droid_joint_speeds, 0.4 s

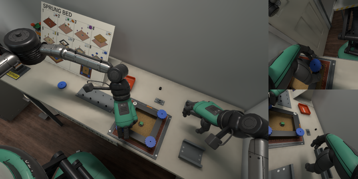R joints 86 59 -69 82 108 -73 -44, 561 -266 107, 0 0 -100, 44 90 0, 54, tips 15 12 124, 24 81 125, 6 81 125, -10 40 66, -21 40 60. L joints 97 23 -93 94 124 -68 -62, 383 -66 60, -2 0 -100, 58 82 -1, 53, tips 15 -13 124, 24 -81 125, 6 -80 125, -10 -41 59, -22 -40 54. Torso joints 251. Base. Camera 257 -211 603, 45 34 -83, 65 -76 4

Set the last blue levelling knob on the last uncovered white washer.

[0.00, 0.00, 0.00, 0.00, 0.00, 0.00, 0.00, 0.43, 0.000, 0.000, 0.000, 0.000, 0.000, 0.000, 0.000, 0.000, 0.000, 0.000, 0.000, 0.000, 0.000, 0.000, 0.000, 0.01, 0.01, 0.01, 0.01, 0.01, -0.01, 0.01, 0.43, 0.000, 0.000, 0.000, -0.002, 0.001, 0.000, 0.000, 0.000, 0.000, 0.000, 0.000, 0.009, 0.000, 0.002, 0.009, 0.000, 0.000, 0.000, 0.000]
